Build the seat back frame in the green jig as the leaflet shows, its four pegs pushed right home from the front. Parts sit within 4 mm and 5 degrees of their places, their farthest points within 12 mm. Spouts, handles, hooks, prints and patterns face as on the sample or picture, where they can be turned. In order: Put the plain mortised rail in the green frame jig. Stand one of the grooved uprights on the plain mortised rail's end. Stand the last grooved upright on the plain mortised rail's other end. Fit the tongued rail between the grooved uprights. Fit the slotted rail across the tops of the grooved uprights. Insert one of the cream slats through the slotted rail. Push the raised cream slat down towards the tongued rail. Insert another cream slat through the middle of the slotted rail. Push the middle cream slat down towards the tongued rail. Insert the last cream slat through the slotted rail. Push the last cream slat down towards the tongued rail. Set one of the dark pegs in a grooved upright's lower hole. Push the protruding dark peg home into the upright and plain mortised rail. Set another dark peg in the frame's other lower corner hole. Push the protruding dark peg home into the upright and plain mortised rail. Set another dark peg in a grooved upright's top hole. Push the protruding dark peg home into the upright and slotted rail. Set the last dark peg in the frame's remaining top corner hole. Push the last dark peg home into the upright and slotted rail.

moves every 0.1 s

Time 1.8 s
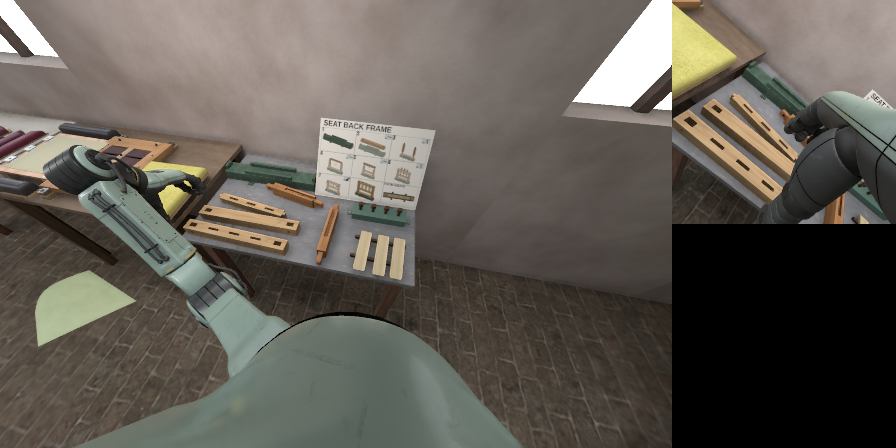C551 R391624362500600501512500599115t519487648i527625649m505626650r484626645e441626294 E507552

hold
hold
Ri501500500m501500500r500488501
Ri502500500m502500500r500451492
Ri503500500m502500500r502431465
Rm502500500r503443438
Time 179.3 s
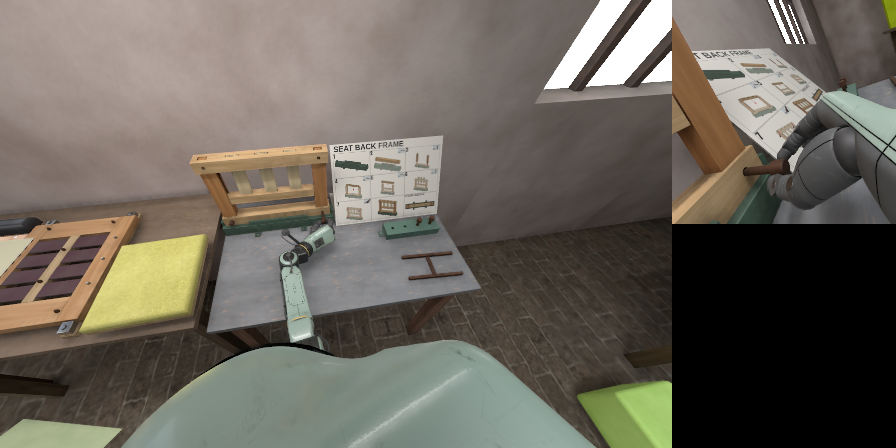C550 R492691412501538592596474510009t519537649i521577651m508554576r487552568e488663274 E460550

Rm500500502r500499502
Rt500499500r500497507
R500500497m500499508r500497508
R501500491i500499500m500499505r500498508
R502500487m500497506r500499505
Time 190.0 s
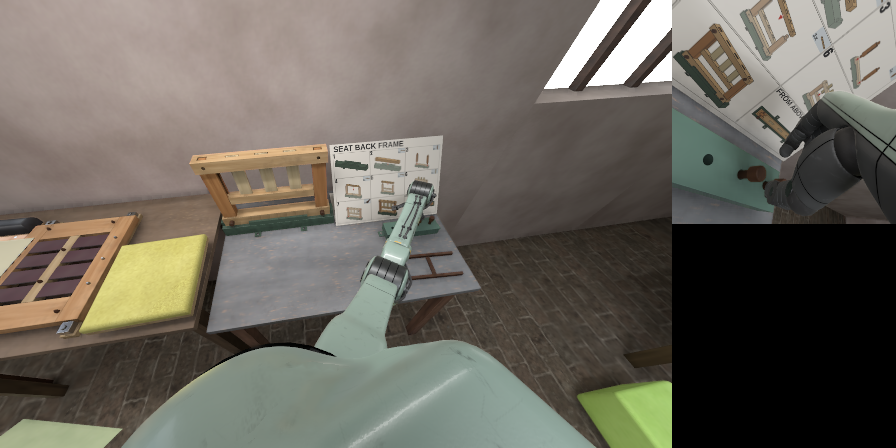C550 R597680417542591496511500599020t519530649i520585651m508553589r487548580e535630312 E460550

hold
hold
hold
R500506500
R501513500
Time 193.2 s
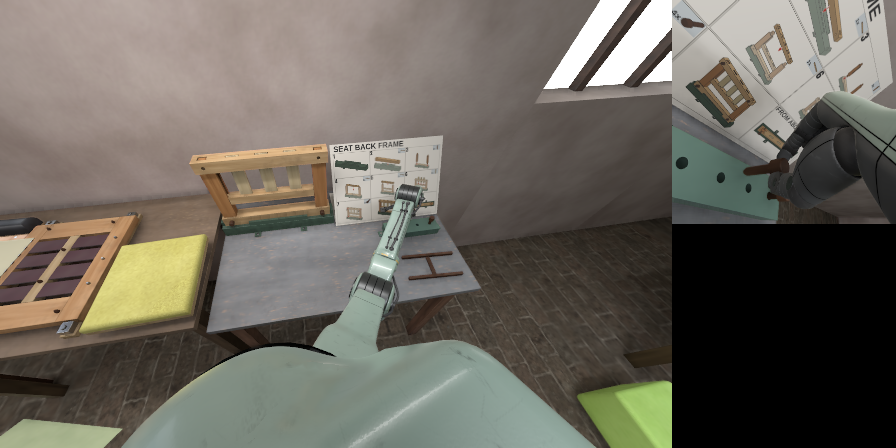C550 R585676416543590504513489599004t519540648i521574650m508554576r487551567e528639306 E460550

R449487497507503498500
R447487497508503498500
R446488497508503498500
R446488496508502498500
R445488496509502498500
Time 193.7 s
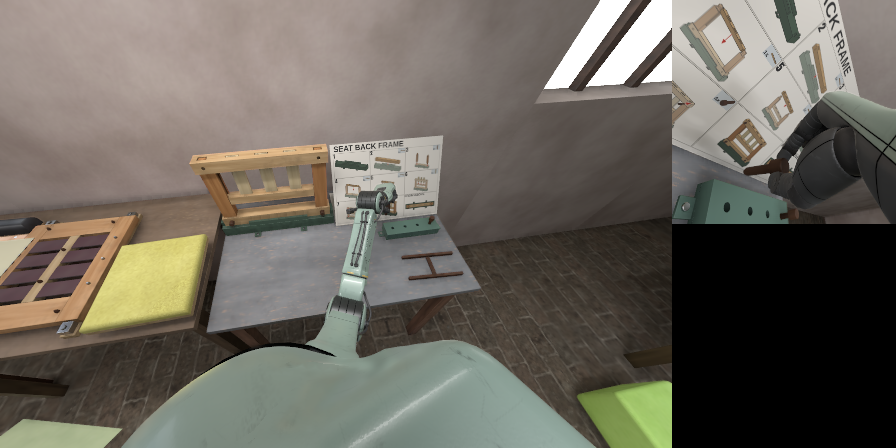C550 R556668414547587516517473595004t519540648i521574650m508554576r487551567e512652296 E460550

R446489496509502498500
R446489496509501497500
R446489496509501497500
R446489495510501498500
R447488495510500498500
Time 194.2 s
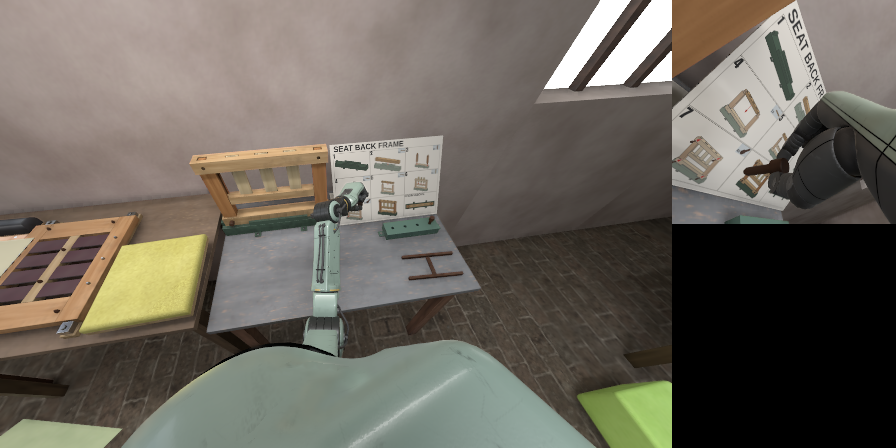C550 R527662412551580531518455588004t519540648i521574650m508554576r487551567e499659287 E460550

R447488495510499497500
R447488494510499497500
R447489493511499498500
R448488494511498498500
R448488493511498498500
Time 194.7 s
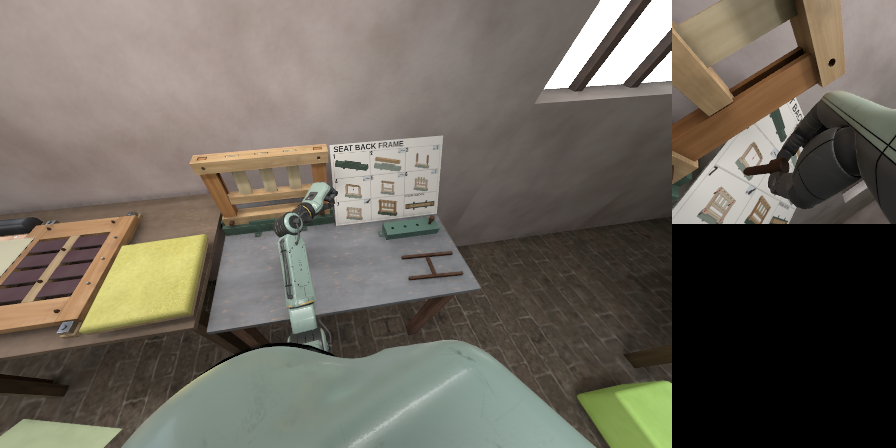C550 R498654409554570548513437577004t519540648i521574650m508554576r487551567e489662279 E460550

R448488493511498498500
R448488492511497498500
R448488492512497498500
R449488492512496499500
R449487491512496499500
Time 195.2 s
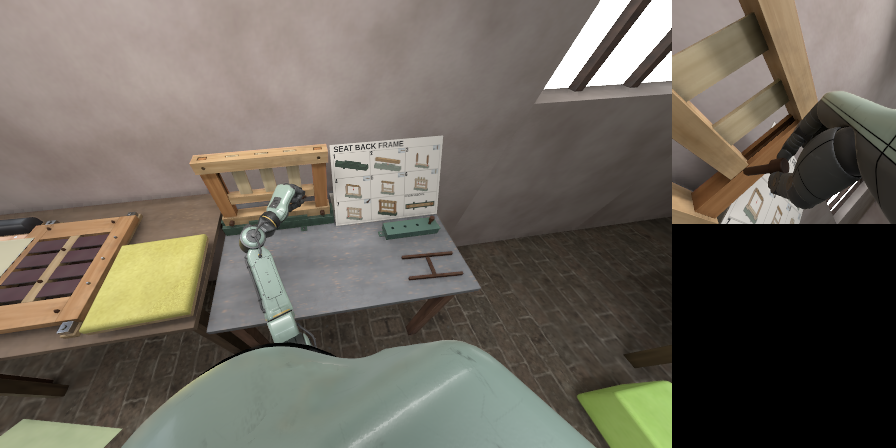C550 R469647405552555565507421561004t519540648i521574650m508554576r487551567e481662275 E460550

R449487491512496499500
R449486491512496499500
R450486490512495499500
R450486489512495499500
R451486489512494500500
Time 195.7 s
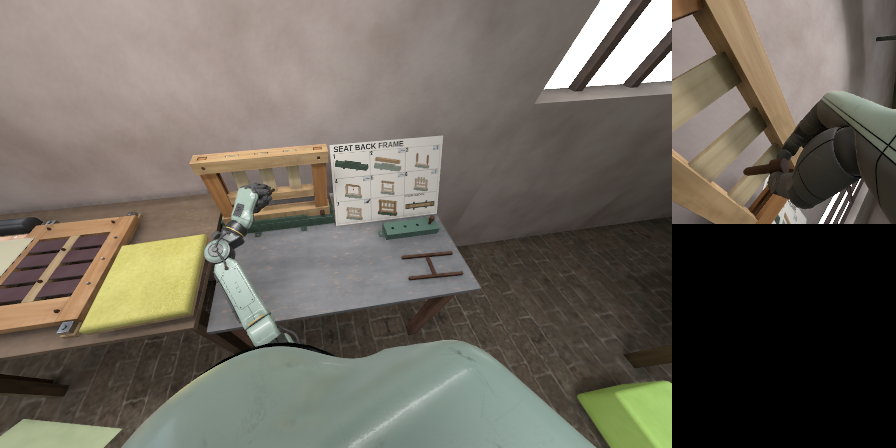C550 R441638400547537580501409542004t519540648i521574650m508554576r487551567e472660274 E460550

R450485489512494500500
R451485488512494500500
R451484488512494501500
R452484488512494501500
R453482489512494501500
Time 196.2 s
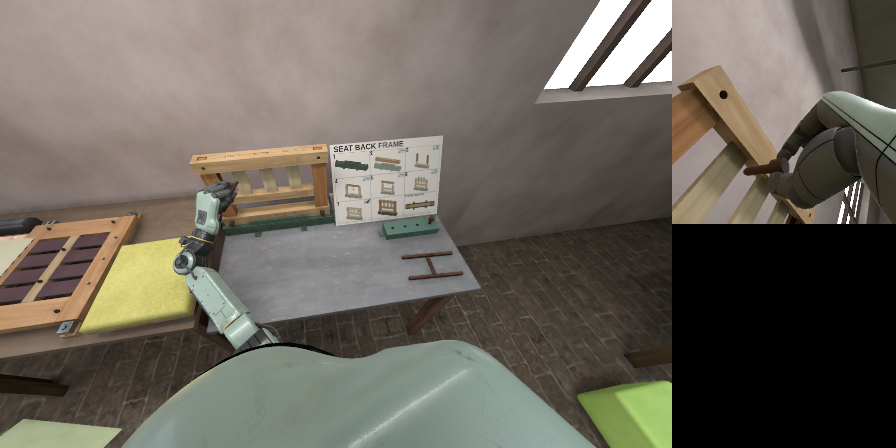C550 R413629394537518591499402520004t519540648i521574650m508554576r487551567e461656276 E460550

R455483490511493501500
R459484492510494501500
R466487496509495501500
R474489501508496501500
R484494505506497501500
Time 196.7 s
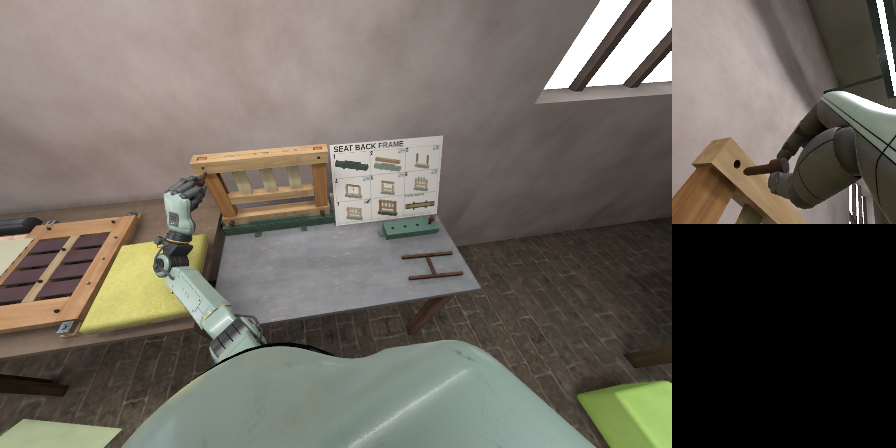C550 R394620391528502596500400502004t519540648i521574650m508554576r487551567e450648280 E460550

R492497507504498500500
hold
R500499501500499500500
hold
R501500500
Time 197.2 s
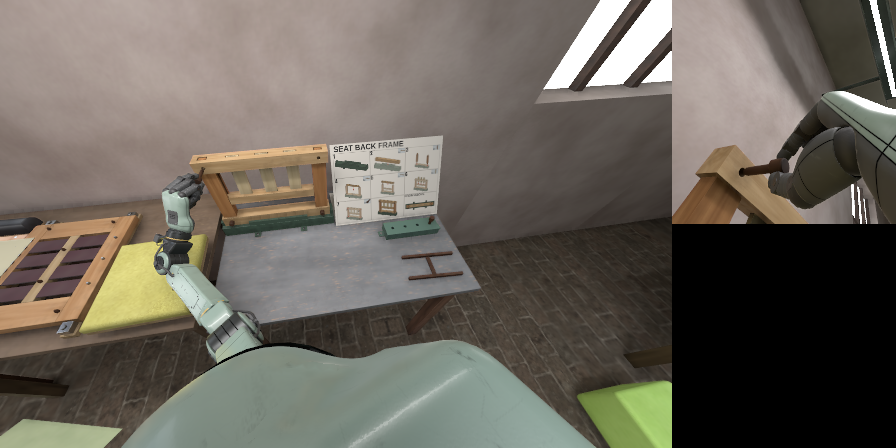C550 R393620393527499596500400499004t519540648i521574650m508554576r487551567e448646282 E460550

hold
hold
hold
R500501501
hold
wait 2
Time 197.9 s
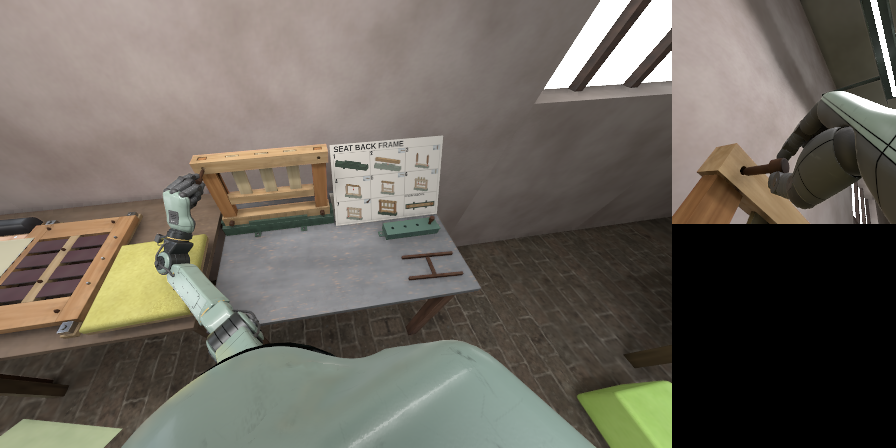C550 R393620393527500596500400500004t519540648i521574650m508554576r487551567e448646282 E460550

R501500501501500500500
R502501502503499500500
R502502502503498500500
R501501503503498500500
R500500503
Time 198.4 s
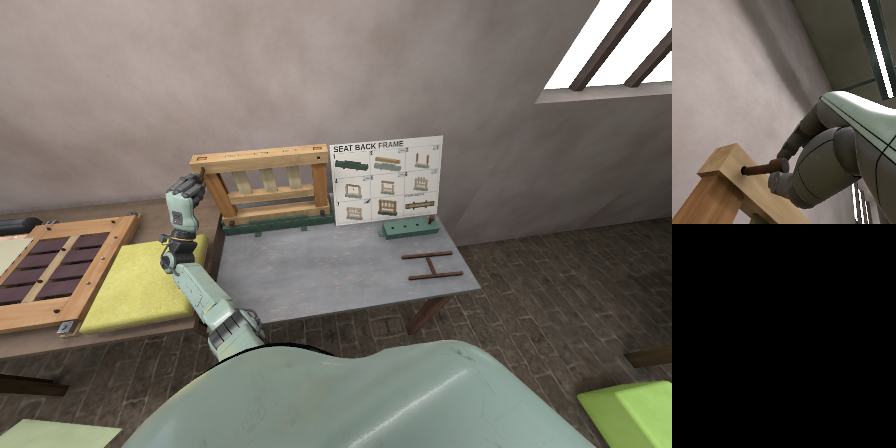C550 R393621394525495597500400495004t519540648i521574650m508554576r487551567e448646283 E460550

R500500504
R499500504499500502500
R499499504499500505500
R499499504498500510500
R499500503497500515500
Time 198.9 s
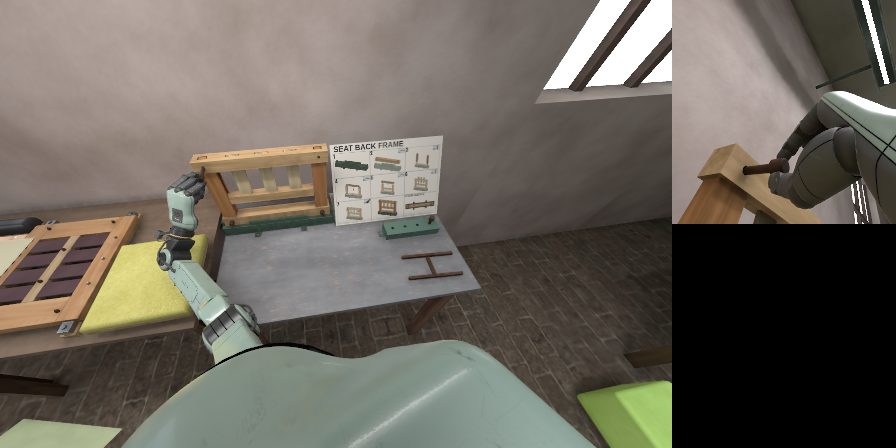C550 R393621396525500597511401497004t519540648i521574650m508554576r487551567e446643285 E460550

R499499502497500518500
R500499501497500519500
R500498501496501519500
R500499500496501518500
R500499501497500518500
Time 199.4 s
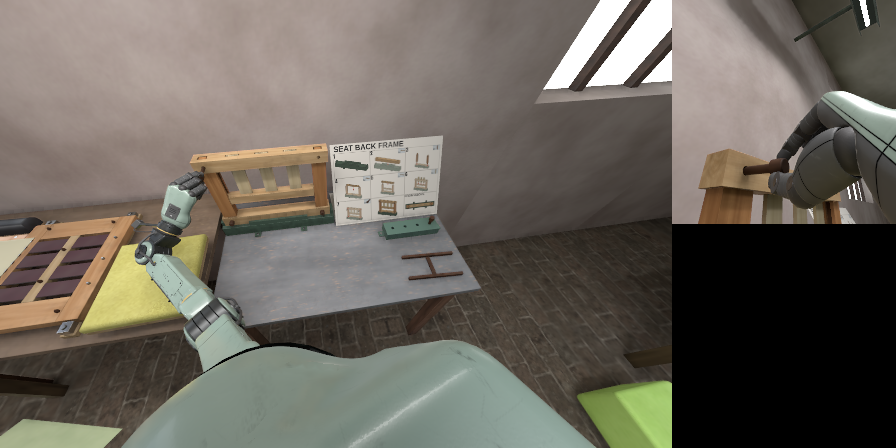C550 R393621396522514597545411502004t519540648i521574650m508554576r487551567e438636287 E460550

R500499501497500519500
R500498500496500519500
R500499500496500518500
R501499499497500517500
R501499499497500515500
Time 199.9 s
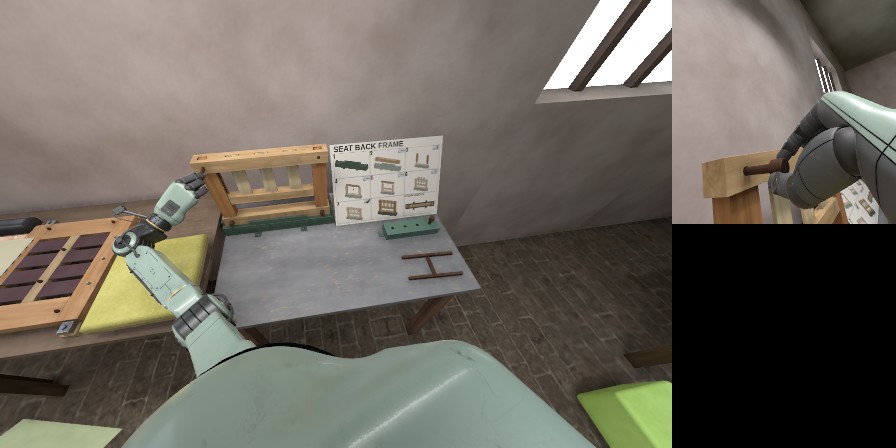C550 R393621396515525596572431507004t519540648i521574650m508554576r487551567e434632287 E460550

R501500500498500509500
hold
R500500500
hold
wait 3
R500499500
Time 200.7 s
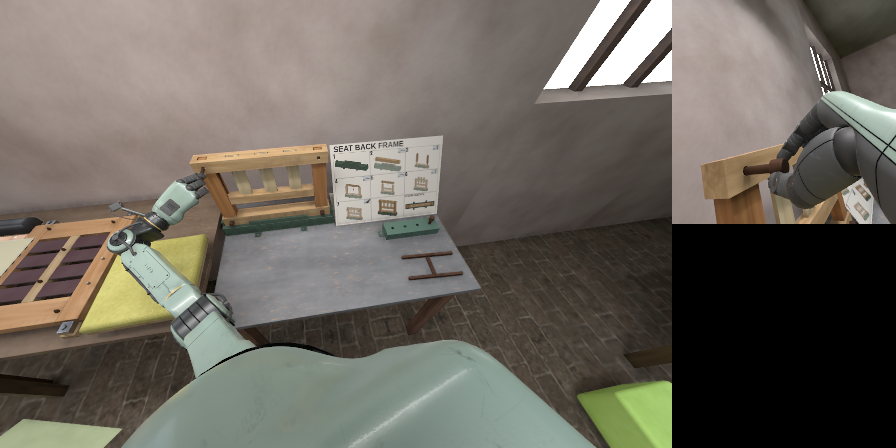C550 R393621396513527595576435508004t519540648i521574650m508554576r487551567e434632287 E460550

hold
hold
hold
R500500499t501507498i501492498
Rt500501500i500499500
R500500499t500499500i500501500
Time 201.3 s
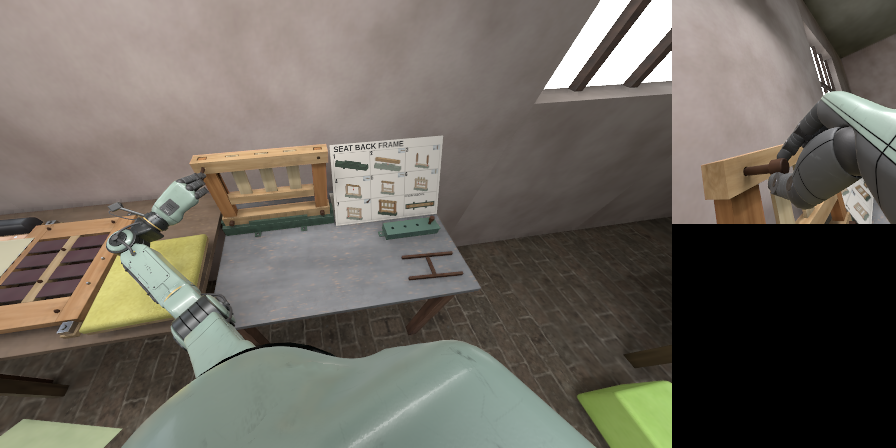C550 R393620396513527595576435508006t519539648i521575650m508554576r487551567e434632287 E460550

R501500498
R502500492t500499500i500501500
R502499486499500500500
R502495485497498498500t500495500i499505500m500500501r500500501
R502490488494496497500t500491500i499508499m500500502r500498506
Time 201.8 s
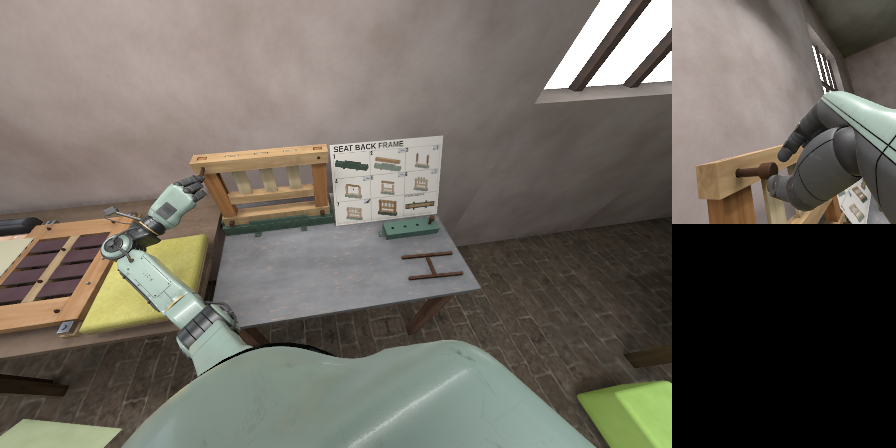C550 R394619390512531594574434512012t519535648i520579650m508554576r487551568e436637283 E460550

R503484492491494495500t501488500i499510499m500499508r500497508
R502479496489492494500t500488500i499511500m500500507r500498508
R500476500488490494500t500488500i499511500m500500507r500500506
R499476504487489493500t500491500i500508500m500500506
R498480508487489492500m500499505r500500502
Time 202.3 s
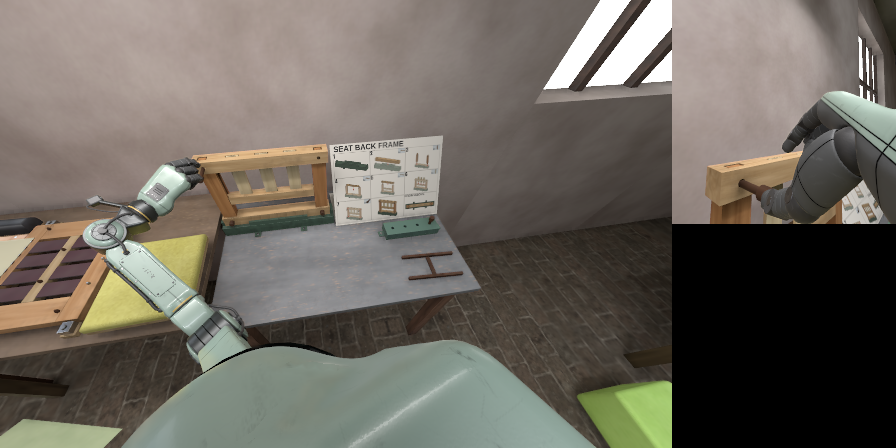C550 R393609389501551586562432539036t519518648i519595650m508553587r487549578e440641282 E460550

R497484511487490493500
R497488512486490493500r500500501
R498491512486489493500m500500501
R498494512486488493500
R498496512486489494500
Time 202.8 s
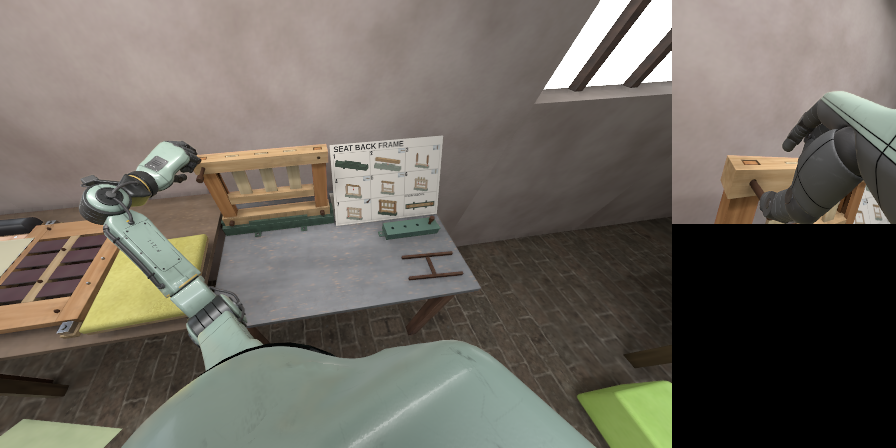C550 R391604395493572569542439567038t519517648i519596650m508552590r487548580e439636289 E460550

R498497513486489494500
R499498513486488494500
R499499513486488494500
R500498513486488494500
R500499512486489494500
